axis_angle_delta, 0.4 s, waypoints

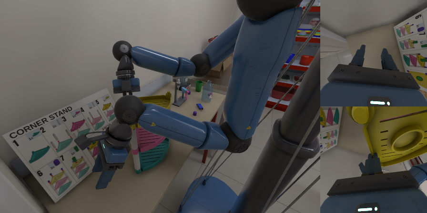R 417 275 1129, -33 33 -88, -72 -69 1, 2. L 345 486 1053, 23 45 -87, 89 -46 0, 48. Base. Camera 55 606 1460, 47 -70 -54, -83 -56 0

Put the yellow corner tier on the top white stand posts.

right position: 0.0 0.0 -0.4; rotation: 0.91 0.35 -0.23 0.3; gripper: 2.6
left position: 0.0 0.0 0.0
base: 0.0 0.0 0.0
